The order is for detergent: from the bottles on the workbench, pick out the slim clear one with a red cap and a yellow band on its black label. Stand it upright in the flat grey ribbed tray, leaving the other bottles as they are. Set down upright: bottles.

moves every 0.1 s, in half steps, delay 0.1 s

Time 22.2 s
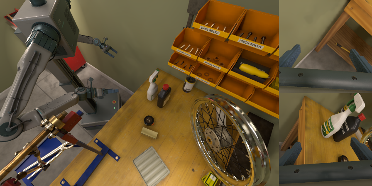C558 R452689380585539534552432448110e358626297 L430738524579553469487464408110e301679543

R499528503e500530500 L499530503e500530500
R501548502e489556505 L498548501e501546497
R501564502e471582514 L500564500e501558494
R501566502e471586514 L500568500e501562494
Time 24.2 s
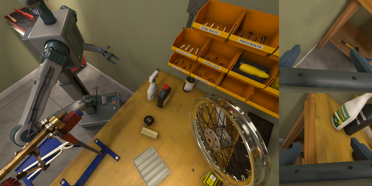C558 R453714381585540533552432448102e356653298 L430763524579553469487464408110e301704543

R539496515510504501500
R544494519513504501500
R549492523513504501500
R552490528516506502500
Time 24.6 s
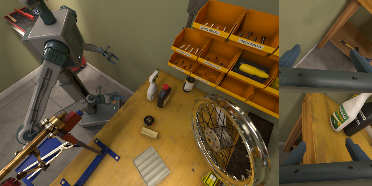C558 R459714383586539534551436443088e350667304 L429763524579553469487464408110e301704543

R554488532516506502500
R555488536516506502500
R557488544515506505500
R568486556516506506500
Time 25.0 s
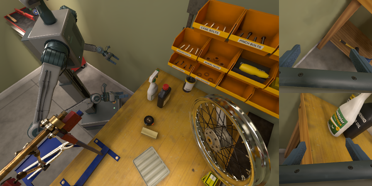C558 R467713387587537534550441437088e347681313 L429763524579553469488464408110e301704543

R578482573517506508500
R590478591519506511500
R596474604519506514500
R601472611520506516500
